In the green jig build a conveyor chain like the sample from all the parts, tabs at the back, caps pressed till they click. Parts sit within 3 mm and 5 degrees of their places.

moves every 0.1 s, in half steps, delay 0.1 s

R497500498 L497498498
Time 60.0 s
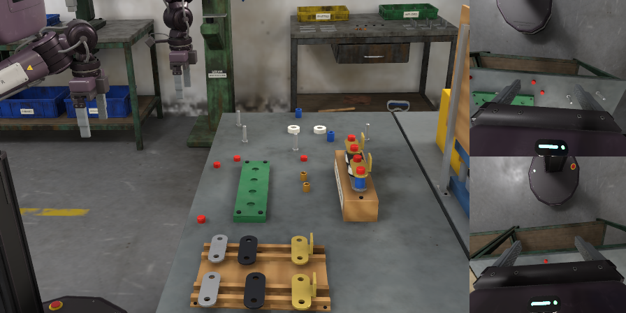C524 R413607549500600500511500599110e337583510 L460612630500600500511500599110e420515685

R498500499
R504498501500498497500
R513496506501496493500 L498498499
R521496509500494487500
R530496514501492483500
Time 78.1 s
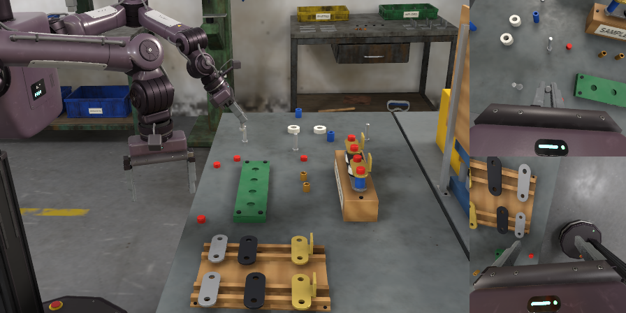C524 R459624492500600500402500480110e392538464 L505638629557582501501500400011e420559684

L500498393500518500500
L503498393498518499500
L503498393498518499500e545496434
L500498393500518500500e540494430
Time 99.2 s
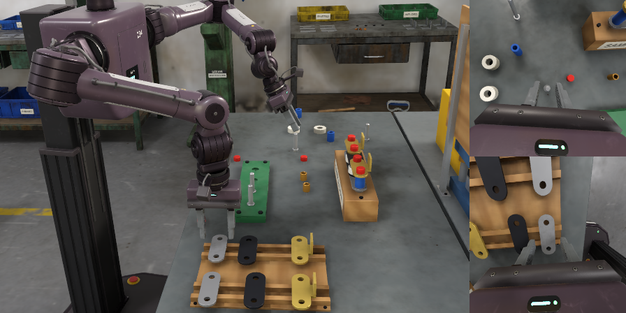C524 R486654497500600500400500510051e420556479 L546647636546588489476500403032e487563710

hold
R500498500
hold
hold
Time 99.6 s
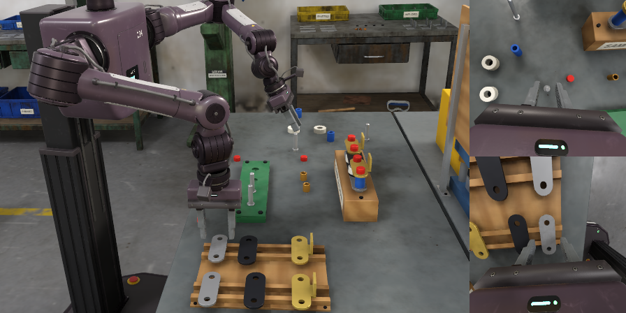C524 R486654497500600500400500510051e420556479 L546647636546588489476500403032e487563710

hold
L499510502
L499522502
L497536500
L496544502
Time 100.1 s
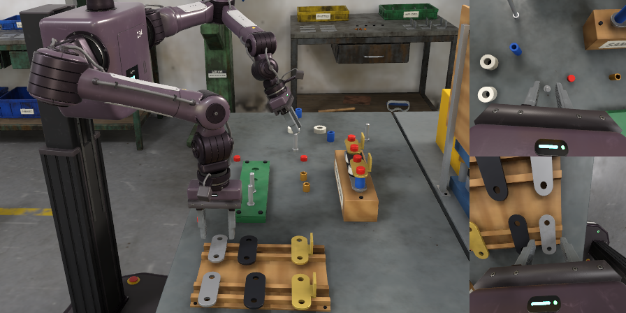C524 R486654497500600500400500510051e420556479 L546650636546588489476500403032e487564709

L499538502
L497526500e507504491
L497512500
L497502500
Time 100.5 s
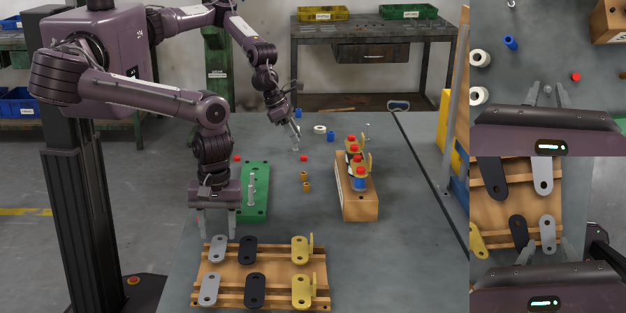C524 R486654497500600500400500510051e420556479 L546658636546588489476500403032e488566708

hold
L499498502499500502468
hold
hold
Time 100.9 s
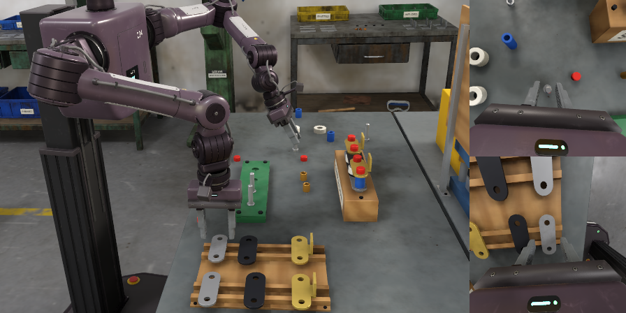C524 R486654497500600500400500510051e420556479 L546658636545589489476500403032e488566708

hold
hold
hold
hold
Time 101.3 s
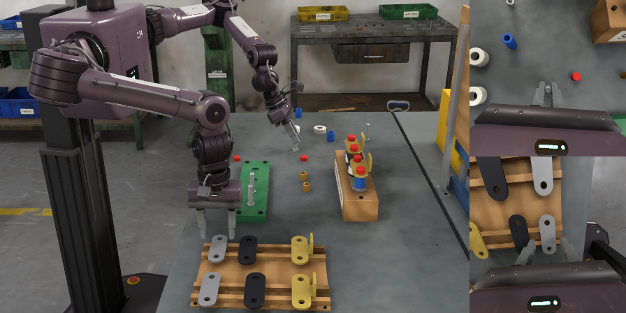C524 R486654497500600500400500510051e420556479 L546658636545589489476500403011e488566708

hold
L497498500
L497486500
L498468499
L492444491500502500500
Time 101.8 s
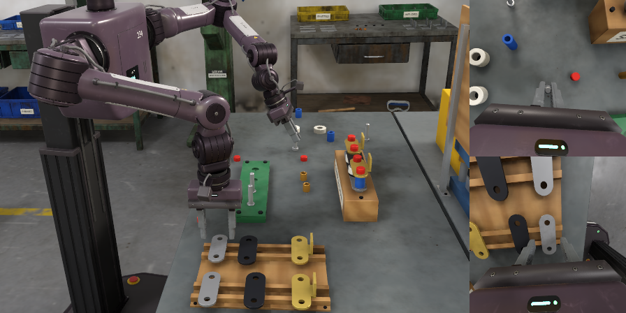C524 R486654497500600500400500510051e420556479 L546655636545588488476500403011e488565709

L481428475500506500500
L465442447501514498500
L449470419501522498500e531478458
L442486406500524500500e539482444
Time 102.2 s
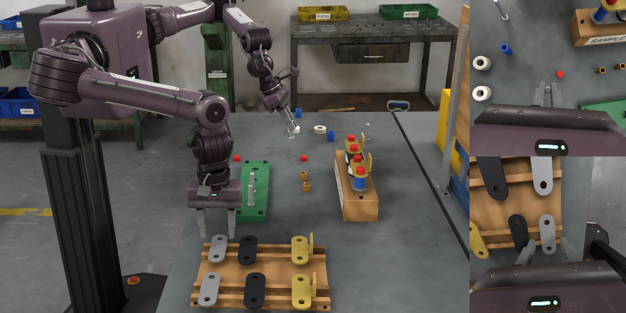C524 R486654497500600500400500510051e420556479 L539644625544588484466500406011e490560705

L442488406500524500500
L441490407500524500500
L439488406499524502500
L440488409499524502500
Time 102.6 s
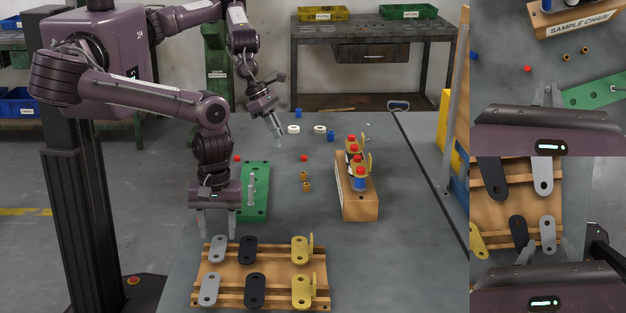C524 R486654497500600500400500510051e420556479 L526642604540588477450500414011e498558691

L441490407500524500500
L441492407500526500500e526490416
L441498413500524500500
L455524434497518500500
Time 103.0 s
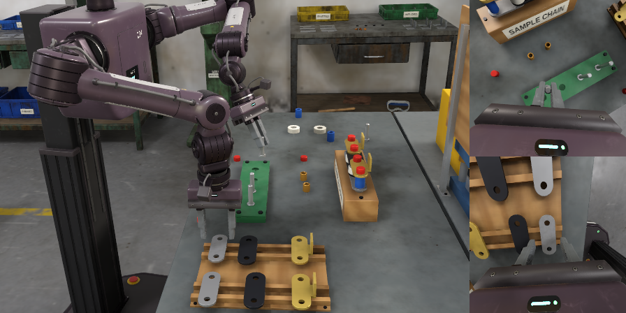C524 R486654497500600500400500510051e420555479 L514640583535589470434501425011e504557673

L471550459497510500500
L488548483
L496534499500502500500
L498516503
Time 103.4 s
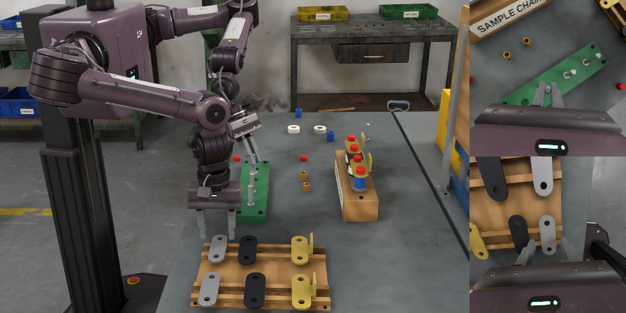C524 R486655497500600500400500510051e420555479 L510650577533589468431500428011e506562667

L498504503
hold
hold
L500506503
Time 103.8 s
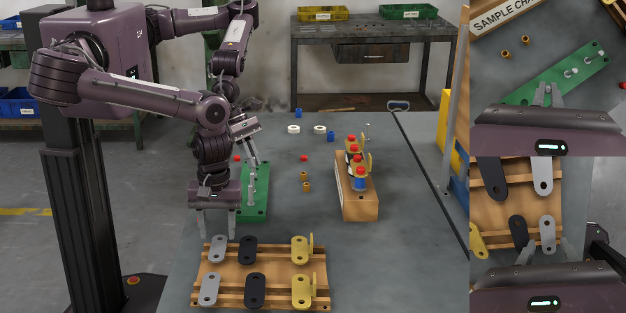C524 R486654497500600500400500510051e420555479 L510651577533589468430500428011e506563667

L500512503
L500512503
L499508502
L499508502
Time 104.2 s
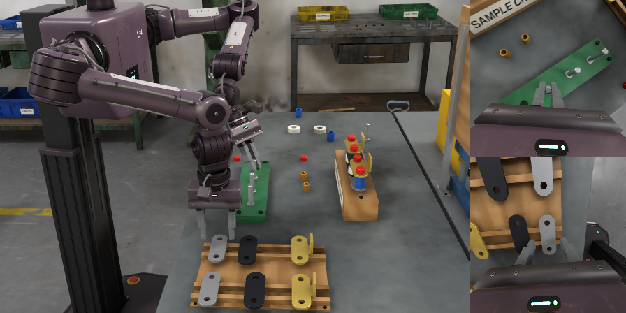C524 R486655497500600500400500510051e420555479 L510653577533589468431500428011e506564667

L499510502
hold
hold
L498502503500500500513
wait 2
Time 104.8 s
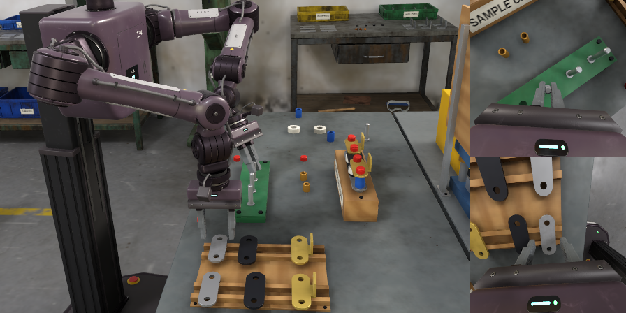C524 R486655497500600500400500510051e420555479 L510655577534588468431500428011e506565667

hold
hold
hold
L500496503
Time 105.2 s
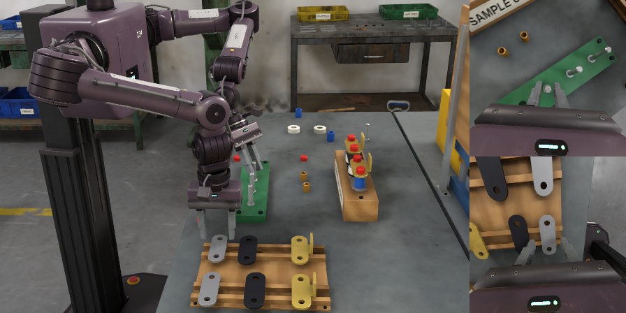C524 R486655497500600500400500510051e420555479 L510655577533589468431500428024e506565667

L499484502
L499466502
L499440504e497466508
L507422508500498500508e494454511
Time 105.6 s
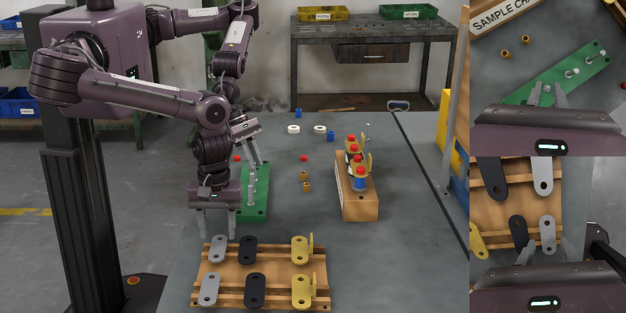C524 R486655497500600500400500510051e420555479 L511648577533588468431500428024e505561668

L529428525500494500500e491460531
L555448546500488500500
L575470560500486500500
L585490567500484500500
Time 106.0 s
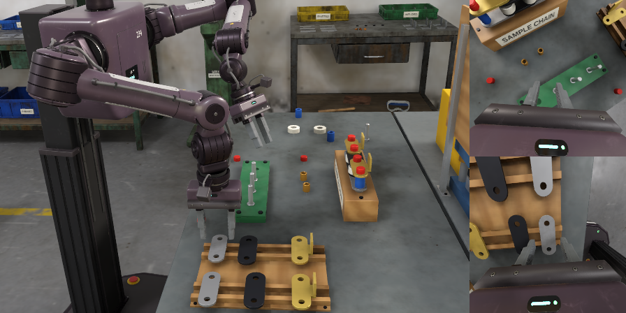C524 R486654497500600500400500510051e420555479 L521636586536589470436500423032e503555678

L586496568500482500500
L585498567500482500500
L585496567498484499500
L585496570498484499500e486502534
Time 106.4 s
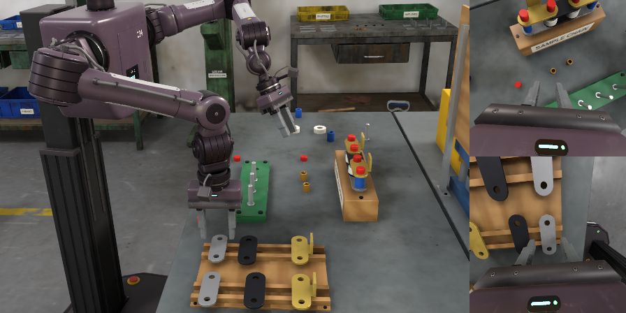C524 R486655497500600500400500510051e420555479 L541636600539588475447499415032e499557689

L585496570501482498500e489498524
L585496567501482498500e493504515
L585498567500484500500e497502508
L583498569500484500500
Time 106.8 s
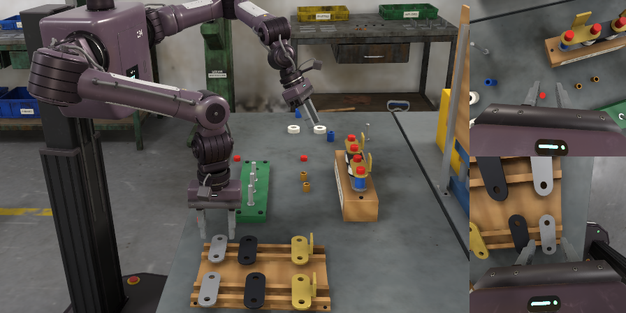C524 R486655497500600500400500510051e420556479 L560635615542589480458500409032e497557693

L583494569500482500500
L583496569501482498500
L585496567500484497500
L582496567498484499500
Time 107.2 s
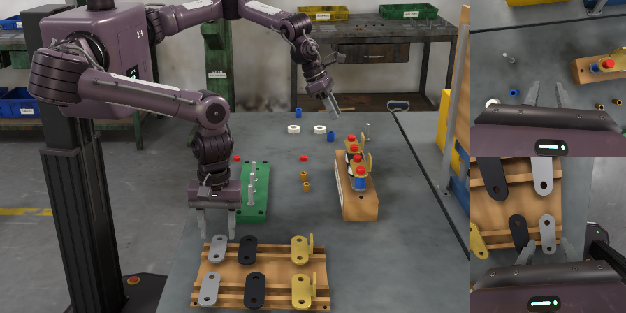C524 R486654497500600500400500510051e420556479 L579635630545588486470500405032e498558693

L582496567500482500500
L583496566501482498500
L583500566501482498500
L577508564501482498500
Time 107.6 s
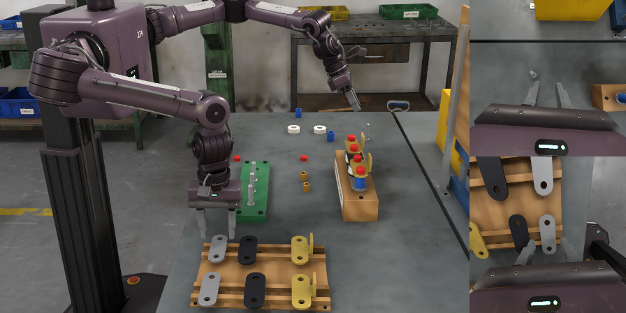C524 R486654497500600500400500510051e420556479 L598635645546589492483500401032e501560685

L554534545501488498500
L529556525
L510554510
L500536503
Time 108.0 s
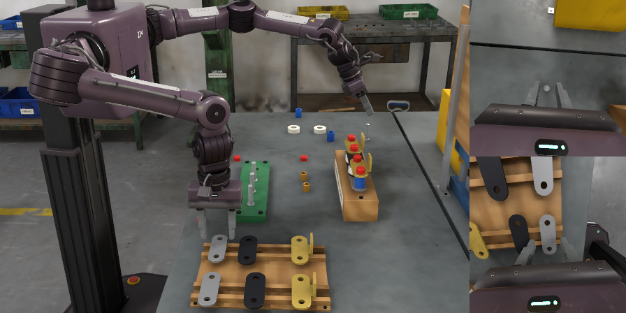C524 R486654497500600500400500510051e420556479 L607644651546589495488500401032e504566677

L494518501498498499500
L494504501
hold
hold
hold
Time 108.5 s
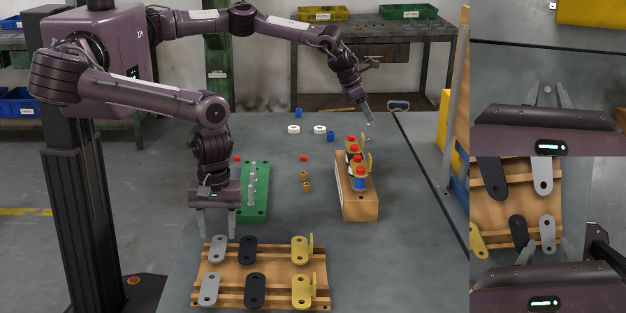C524 R486654497500600500400500510051e420556479 L607647651547588495489500401032e504568677

hold
L494498501
L493498499
hold
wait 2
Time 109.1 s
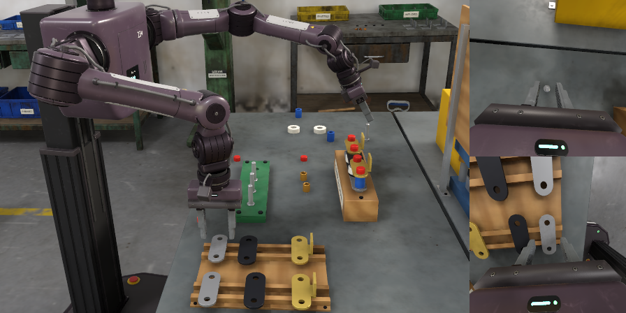C524 R486654497500600500400500510051e420556479 L606647651547588495489500401032e504567678

L497510500
L497524500
L494536501
L494542501
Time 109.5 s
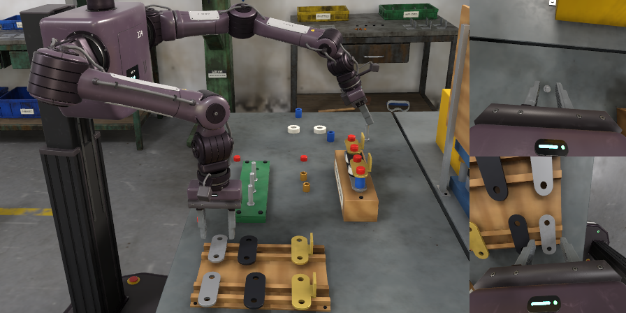C524 R486654497500600500400500510051e420556479 L606652651547588495489500401032e504570676

L496538502
L497526500
L496512499
hold
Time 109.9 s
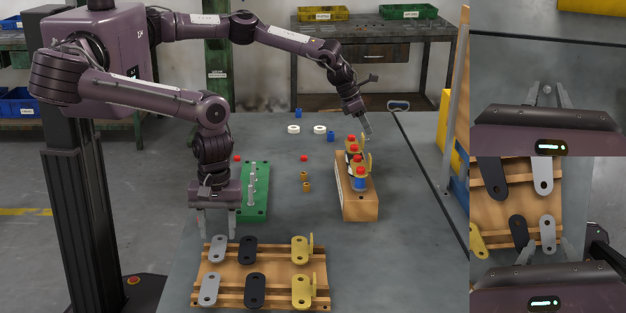C524 R486654497500600500400500510051e420556479 L606658651547588495489500401032e504574675

hold
L496498502500500500468
hold
hold
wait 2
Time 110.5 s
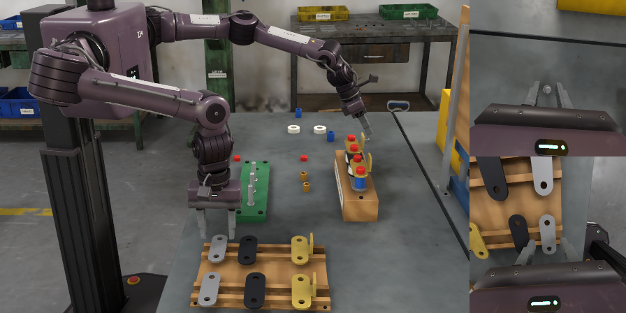C524 R486654497500600500400500510051e420556479 L606658651547588495489500401019e504574675

hold
L496496502
L496486502
L494470501
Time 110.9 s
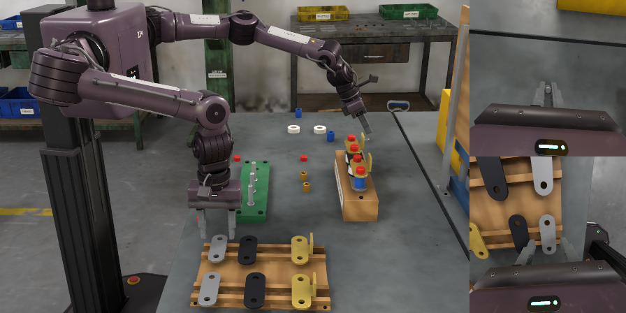C524 R486654497500600500400500510051e420556479 L606658651546588495489500401011e504573675

L488444496500502500500
L474428487
L445444472500508500500e487458543
L421470458500514500500
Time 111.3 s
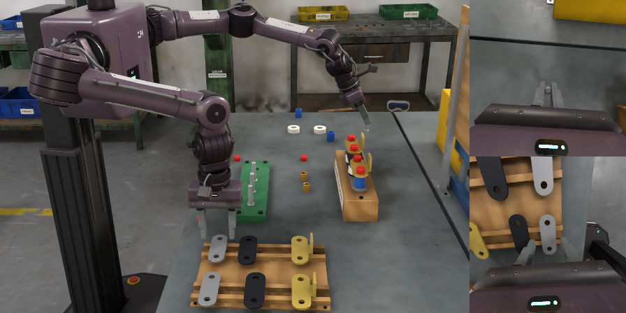C524 R486654497500600500400500510051e420555479 L603646648547588494488500401011e502565684

L410486449500514500500
L410492446499514502500
L408494445499514502500
L407494447500514500500
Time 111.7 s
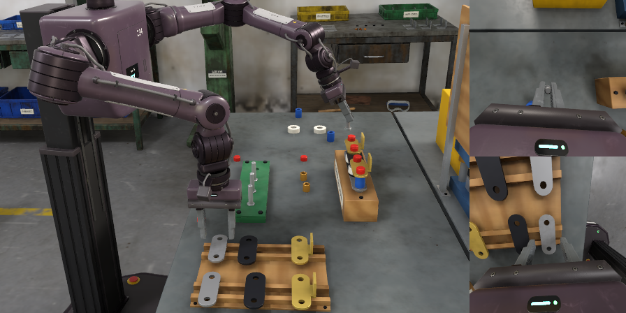C524 R486654497500600500400500510051e420555479 L584643637546588489477500403011e497562695

L408494448500516500500
L408494448499516502500e494490508
L408494445499514502500
L408494445502514501500
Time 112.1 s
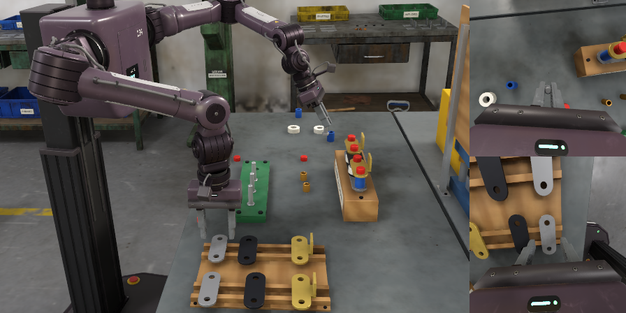C524 R486655497500600500400500510051e420556479 L564642625544588484466500406011e495560698

L410492446500514500500
L408494448500514500500
L407494450499514502500
L408494448499516502500
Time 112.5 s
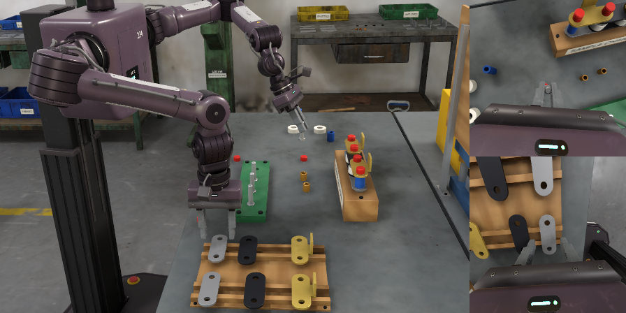C524 R486654497500600500400500510051e420556479 L544641613543588479456500410011e496560697

L408494448500516500500
L410494446500514500500e519488459
L408496448500514500500
L413504452502514501500
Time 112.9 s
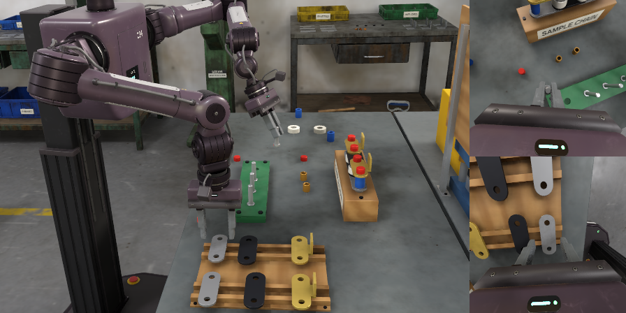C524 R486654497500600500400500510051e420556479 L524640602540588475446500416011e499558689

L435530464500510500500
L461552479499506502500
L482550494
L496534502
